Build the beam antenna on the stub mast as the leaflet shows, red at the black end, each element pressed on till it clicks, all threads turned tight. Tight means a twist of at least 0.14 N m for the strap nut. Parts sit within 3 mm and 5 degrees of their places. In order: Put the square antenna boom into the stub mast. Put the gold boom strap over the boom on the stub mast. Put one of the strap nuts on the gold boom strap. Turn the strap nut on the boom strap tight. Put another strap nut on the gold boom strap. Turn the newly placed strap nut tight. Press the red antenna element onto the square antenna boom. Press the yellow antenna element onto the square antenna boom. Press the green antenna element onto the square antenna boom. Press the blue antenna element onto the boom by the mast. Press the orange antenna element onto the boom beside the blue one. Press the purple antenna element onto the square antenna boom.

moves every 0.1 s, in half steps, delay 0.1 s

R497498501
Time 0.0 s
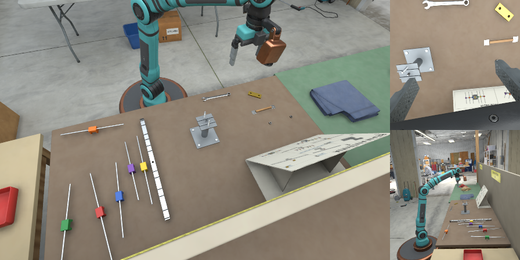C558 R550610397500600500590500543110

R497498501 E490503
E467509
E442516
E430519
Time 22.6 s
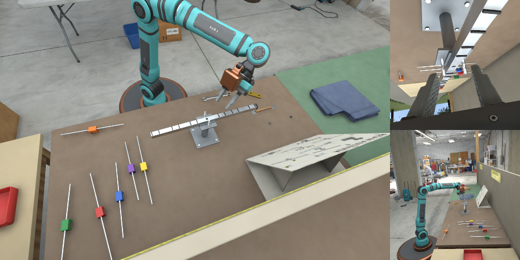C558 R534649375450568447573500431046

R551520548500446497500
R550522549500448497500
R551522549500448497500
R551522551502448499500
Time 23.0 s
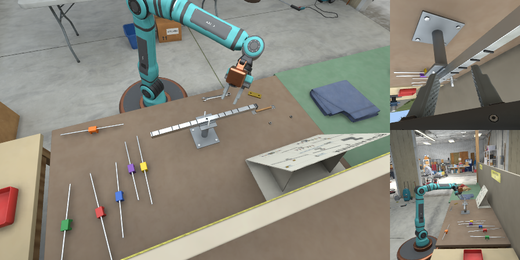C558 R542653383467569435589500455046

R552522550502446499500
R551524550502446499500
R551524552501446497500
R551524553501446498500
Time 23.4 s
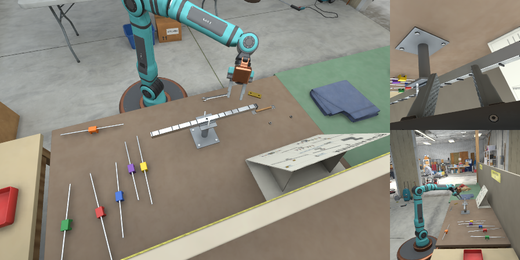C558 R550656389484569429598501479046

R552524554502446498500
R552522553502446498500
R552524552502446500500
R552524554502446500500
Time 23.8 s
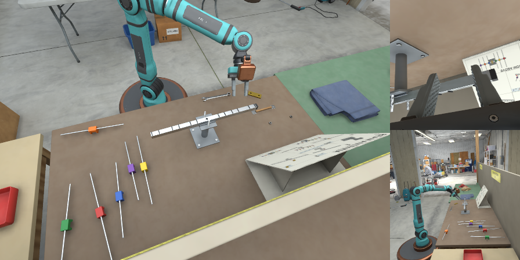C558 R559661398508570429599500512046

R552524556502446500500
R550522557502446498500
R551524557502446499500
R550524556503446499500
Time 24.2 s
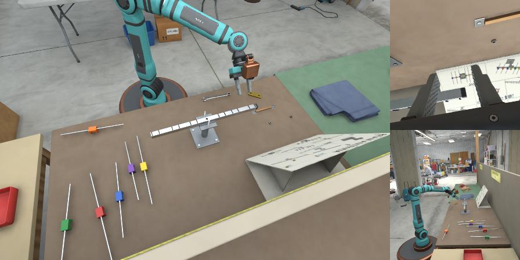C558 R568665407528570435592501540046

R550526556503448499500
R550526555503448499500
R548528556503446499500
R548530554503446500500
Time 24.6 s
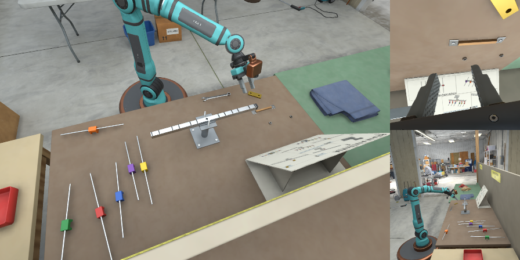C558 R576670416545571446577501564046

R547532553501446498500
R546534550500446500500
R547538549500446500500
R544544544500452500500
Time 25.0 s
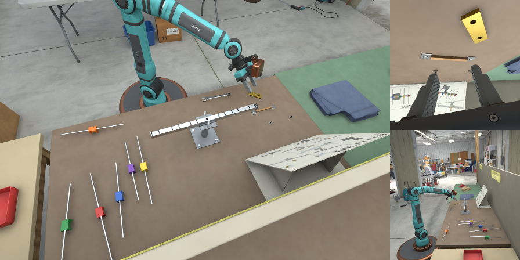C558 R584676424558572461555501584046

R543552541502462499500
R537556530502474499500
R531556518502484499500
R519544509
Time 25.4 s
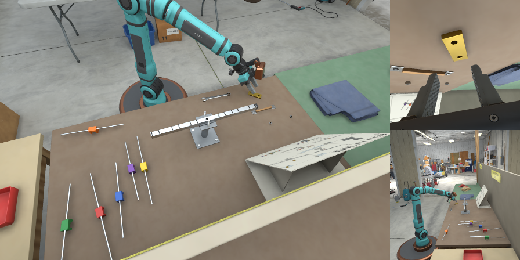C558 R590684429564572472539500592046

R510528502
hold
hold
hold
